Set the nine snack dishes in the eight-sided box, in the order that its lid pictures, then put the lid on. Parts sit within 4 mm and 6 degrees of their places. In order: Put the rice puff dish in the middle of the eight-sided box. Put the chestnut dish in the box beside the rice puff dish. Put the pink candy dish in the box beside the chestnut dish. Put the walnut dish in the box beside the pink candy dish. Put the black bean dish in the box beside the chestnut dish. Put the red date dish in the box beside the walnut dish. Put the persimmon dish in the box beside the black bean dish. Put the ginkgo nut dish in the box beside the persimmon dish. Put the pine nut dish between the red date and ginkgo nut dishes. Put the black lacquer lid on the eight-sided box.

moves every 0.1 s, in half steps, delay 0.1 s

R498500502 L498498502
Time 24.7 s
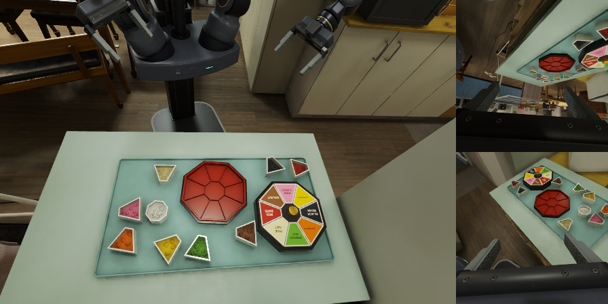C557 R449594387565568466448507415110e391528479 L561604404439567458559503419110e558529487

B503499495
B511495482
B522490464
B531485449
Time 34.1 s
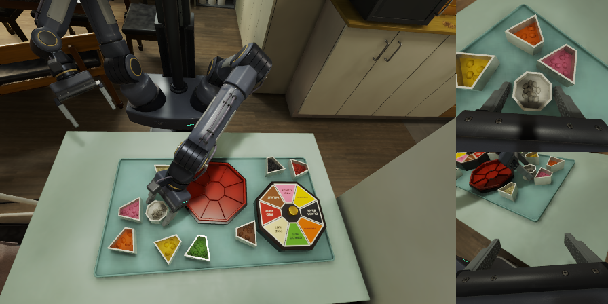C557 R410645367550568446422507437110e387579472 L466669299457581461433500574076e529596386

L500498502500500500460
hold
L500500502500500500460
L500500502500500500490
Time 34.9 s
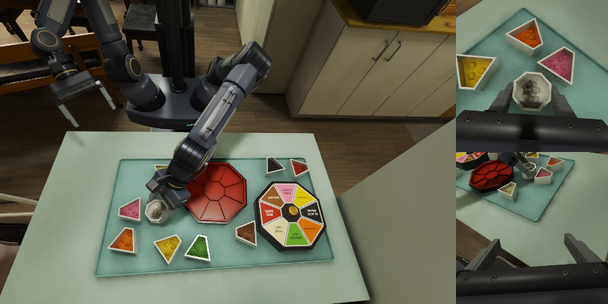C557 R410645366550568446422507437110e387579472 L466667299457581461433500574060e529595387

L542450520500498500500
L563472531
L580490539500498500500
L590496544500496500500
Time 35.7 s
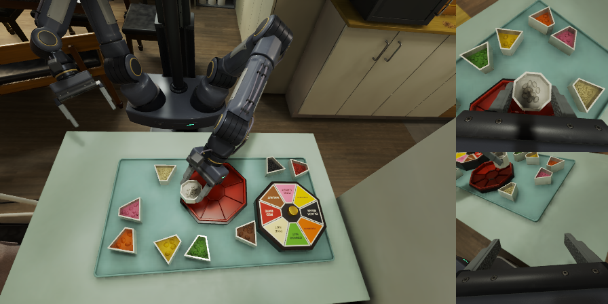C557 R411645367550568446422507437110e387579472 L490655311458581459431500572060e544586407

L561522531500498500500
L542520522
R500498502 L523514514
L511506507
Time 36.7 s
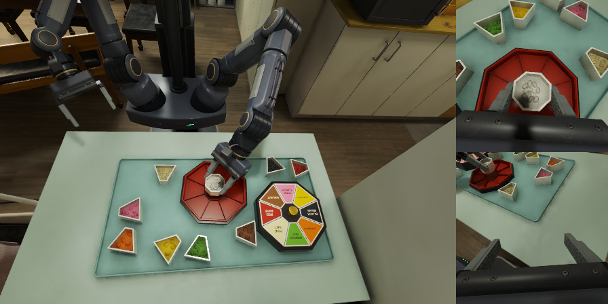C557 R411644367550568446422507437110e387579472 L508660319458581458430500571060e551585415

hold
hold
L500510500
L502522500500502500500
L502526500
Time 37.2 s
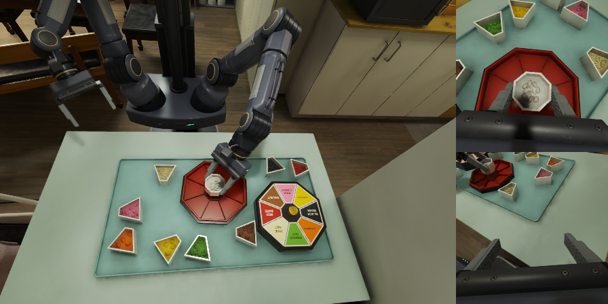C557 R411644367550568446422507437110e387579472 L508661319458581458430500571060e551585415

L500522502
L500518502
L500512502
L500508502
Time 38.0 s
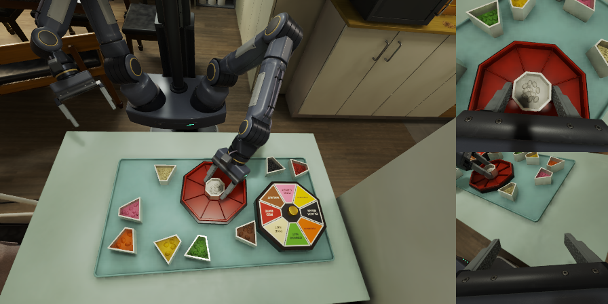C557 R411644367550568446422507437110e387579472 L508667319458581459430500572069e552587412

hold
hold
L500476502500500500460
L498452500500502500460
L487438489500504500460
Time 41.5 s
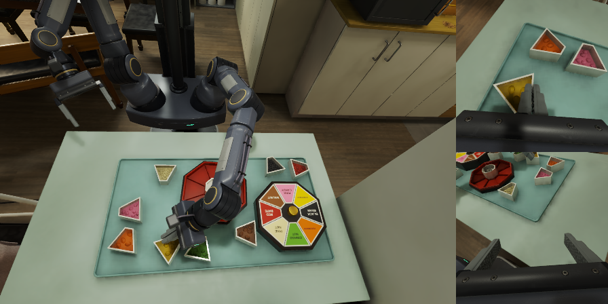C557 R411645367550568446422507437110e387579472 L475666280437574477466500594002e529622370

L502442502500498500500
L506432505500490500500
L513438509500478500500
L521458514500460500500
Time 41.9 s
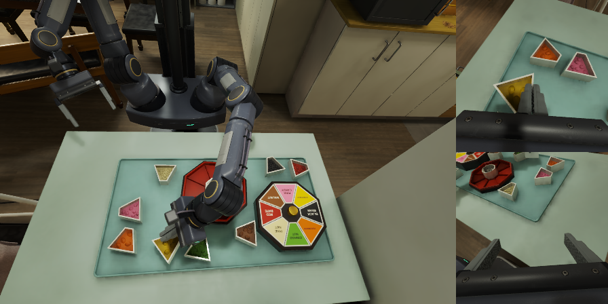C557 R411645366550568446422507437110e387579472 L475657280438574475463500593002e527618371

L530476521500444500500
L538492527500434500500
L545498530500426498500
L545500532500424498500
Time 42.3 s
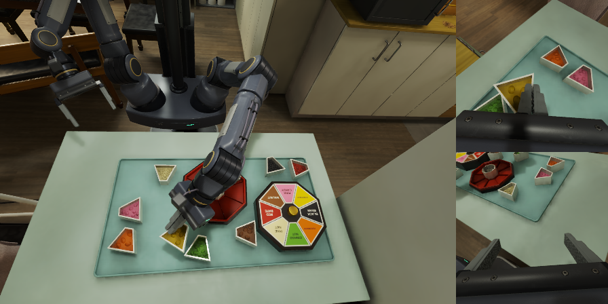C557 R411644367550568446422507437110e387579472 L481651283451574454432500573002e534600384

L543498534500424500500
L545498534500422500500
L547498534500422500500
L547498536500422500500
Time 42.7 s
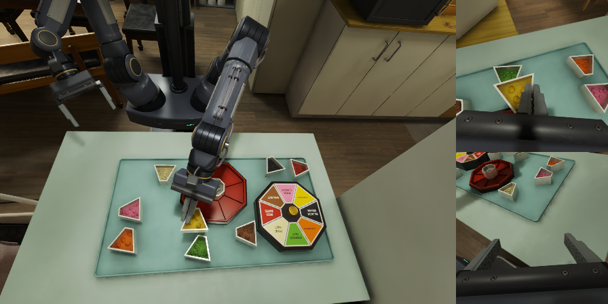C557 R411645367550568446422507437110e387579472 L489652289478574437405500532002e523584399

L548498540500422500500
L548496542500422500500
L546496542500422498500
L546498544502422498500
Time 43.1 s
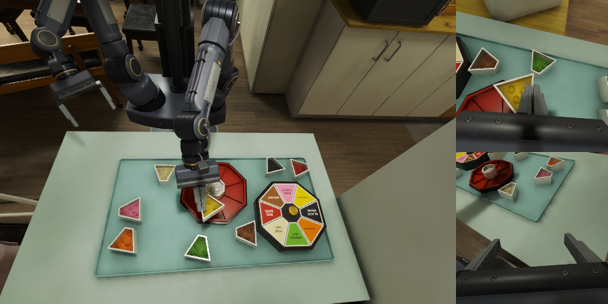C557 R411645367550568446422507437110e387579472 L501652298519574436405499470002e502578407

L544500546502422498500
L542500549500422498500
L541500551500422500500
L541500551500422500500
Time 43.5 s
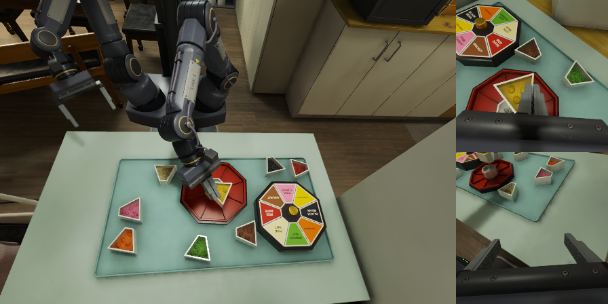C557 R411645366550568446422507437110e387579472 L510651306548574453430500428002e487582407

L541500551502422500500
L537500551502422500500
L535500553500424500500
L532500549500430500500
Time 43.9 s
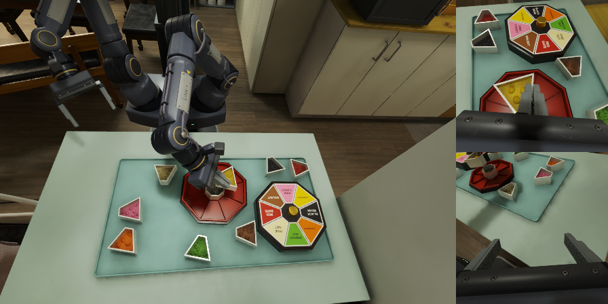C557 R410645366550568446422507437110e387579472 L519651318566575491487500401002e481590399

L528502542502440500500
L519508531502454500500
L512512521500470500500
L507508511500486500500
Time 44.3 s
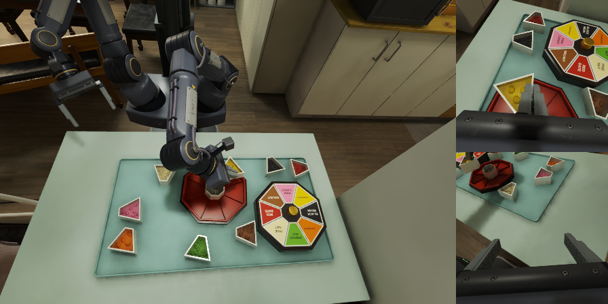C557 R411645366550568446422507437110e387579472 L524652326563574521531500405002e482596391

hold
L500500502500500500500
hold
L500500502
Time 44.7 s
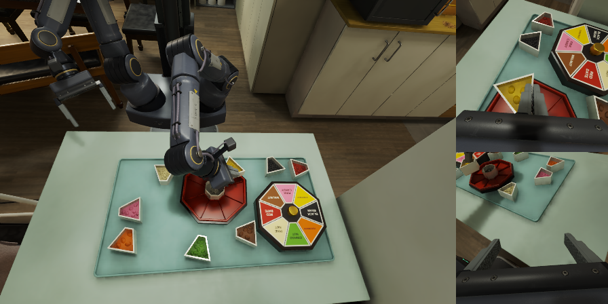C557 R410645367550568446422507437110e387579472 L525654328562574525537500407002e483597390

L502514500
L504532500
L504538502
L502534502
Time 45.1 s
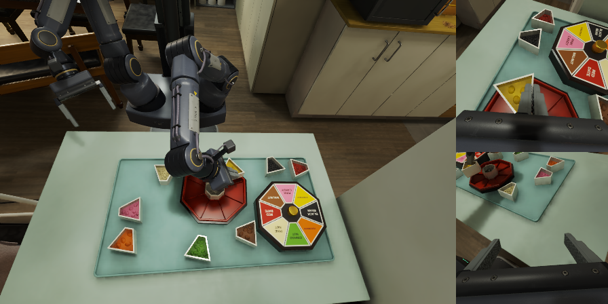C557 R410645367550568446422507437110e387579472 L525657327562574525537500407002e482598389

L500528502
L502520502
L502512502
L502508502500500500512
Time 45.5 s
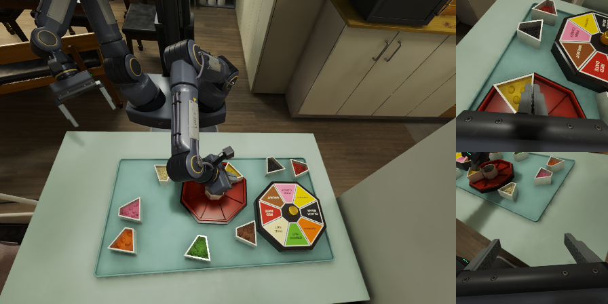C557 R410645367550568446422507437110e387579472 L525663327562574525537500407002e481600388

hold
hold
hold
hold
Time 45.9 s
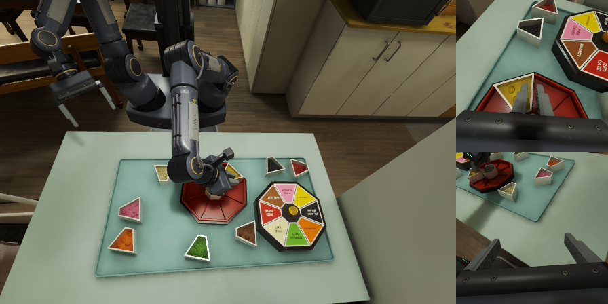C557 R410645367550568446422507437110e387579472 L525665328562574525537500407014e481600388

hold
L500476502
L498452500
L492444497498510500500
L481450492498524500500
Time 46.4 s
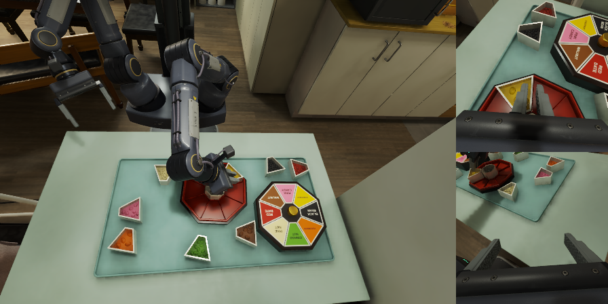C557 R411645367550568446422507437110e387579472 L525660327562574525537500407014e482599389

L465470487500544502500
L452488478500558502500
L441498473500570502500
L433500472500574502500
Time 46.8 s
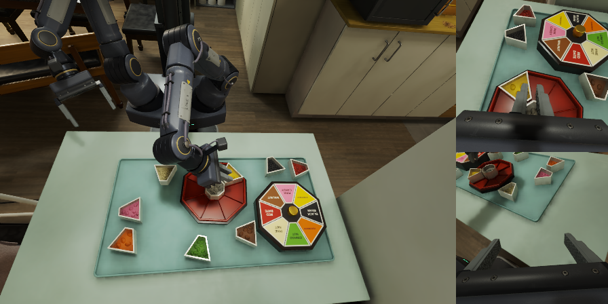C557 R411645367550568446422507437110e387579472 L520653325565575510515500401014e479592397

L429500472500578504500
L427500472500578504500
L427500472500578504500
L426498474500578502500
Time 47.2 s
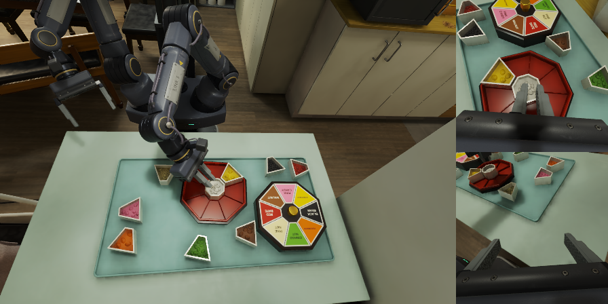C557 R410645367550568446422507437110e387579472 L504654318558576471455500411014e480584408

L424498474502578502500
L422498477502578502500
L426500478502576504500
L424500480502576502500
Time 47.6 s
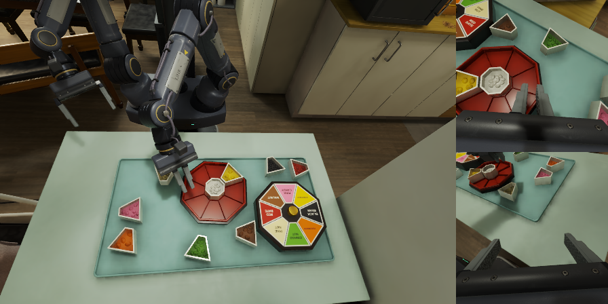C557 R410645367550568446422507437110e387579472 L489654313536577448417501444014e488579414

L422498483502576502500
L420498485504578502500
L424498484504578502500
L425500486502578500500
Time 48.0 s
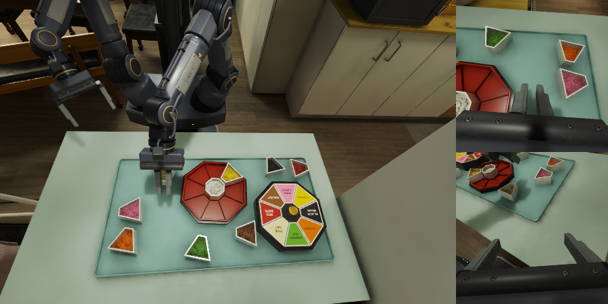C557 R410645367550568446422507437110e387579472 L470654308498579439400500504014e501577410

L425500488502578500500
L427500490502576500500
L433510492504570500500
L443520495502560500500
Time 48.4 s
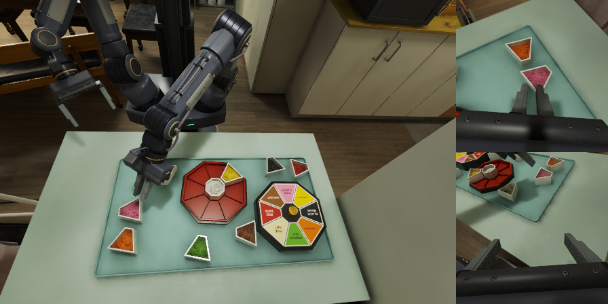C557 R411645367550568446422507437110e387579472 L454654305466580450418501557014e514584397

L458522498502544500500
L474516498500530500500
L488508501500516500500
hold
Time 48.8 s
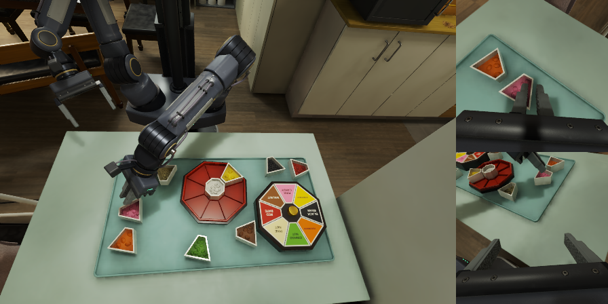C557 R411645366550568446422507437110e387579472 L444658304452581466442500581014e517594386

hold
L500500502
hold
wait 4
L502514502
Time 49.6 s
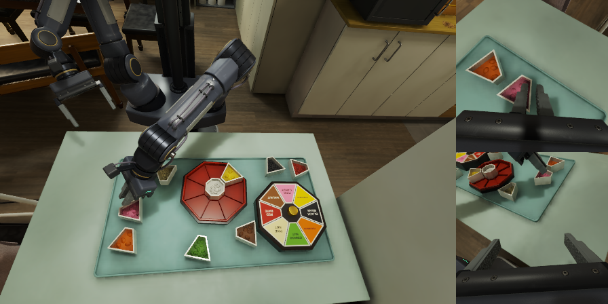C557 R411645367550568446422507437110e387579472 L444659304452581467444500583014e517595386

L502530502
L502534500
L502526500
L502518502
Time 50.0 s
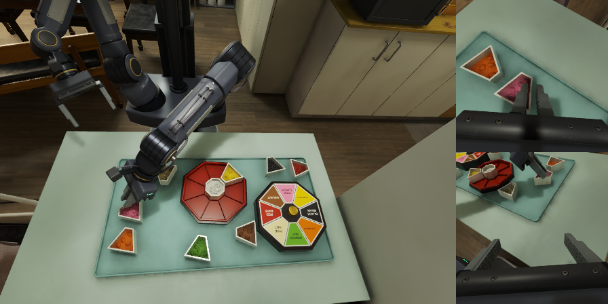C557 R411645367550568446422507437110e387579472 L444664304452581467444500583014e517596384

L502512502500500500486
hold
hold
hold
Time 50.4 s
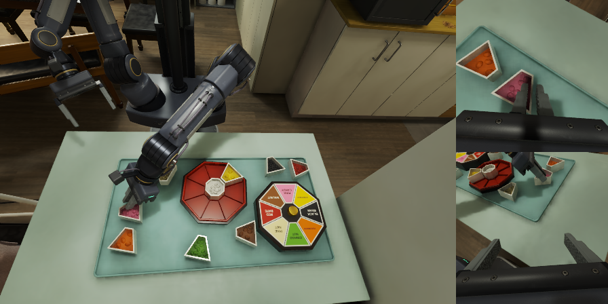C557 R411645367550568446422507437110e387579472 L444667304452581467444500583013e517597383

L500492502
L500468502
L502442504500498500500
L517434511500490500500
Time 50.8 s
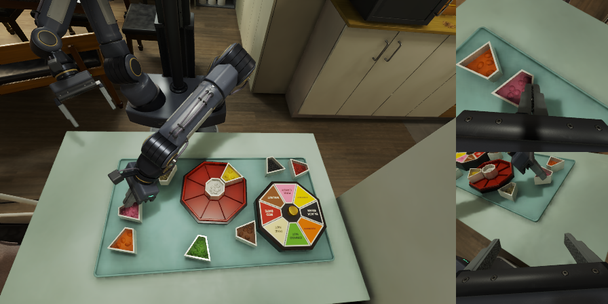C557 R411645366550568446422507437110e387579472 L444666304452581467444500583002e517596384

L534436517498478500500
L559460529498462500500
L580480539500448500500
L599492550500438500500
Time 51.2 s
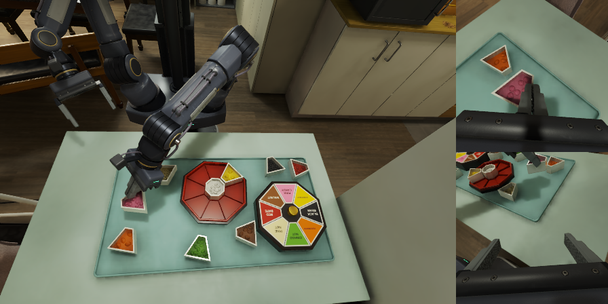C557 R411645367550568446422507437110e387579472 L448653306456581461435500576002e519587394

L605496553500434500500
L607498555500430500500
L609498557502428500500
L609498559502428500500
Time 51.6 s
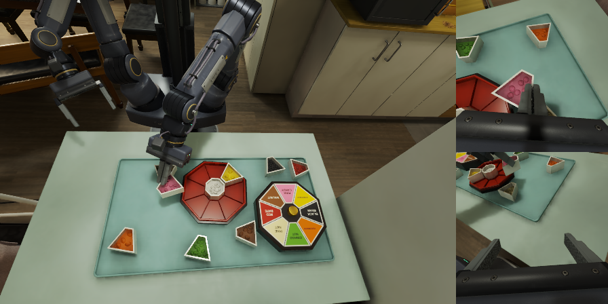C557 R411645367550568446422507437110e387579472 L469652316477581446408500539002e518575414

L605500557500432498500
L599500554500436498500
L587502549500444498500
L563508537500460498500
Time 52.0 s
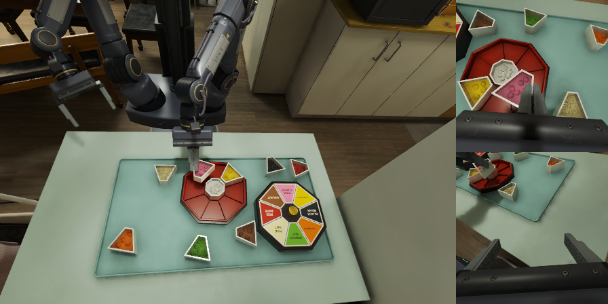C557 R411644367550568446422507437110e387579472 L494652329509581442401499484002e517570428

L542512524500472498500
L521508512
L506502503500496500500
hold
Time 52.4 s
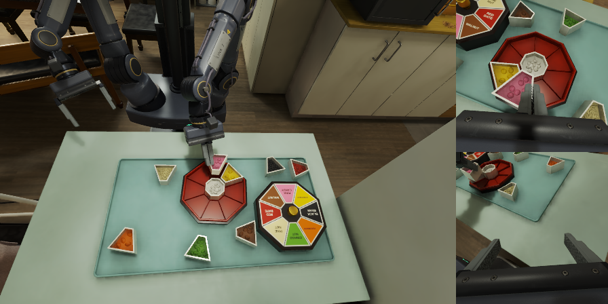C557 R411644367550568446422507437110e387579472 L504654335522581445407500463002e517570431

hold
hold
L500516500502500500500
L502534498
L502540498
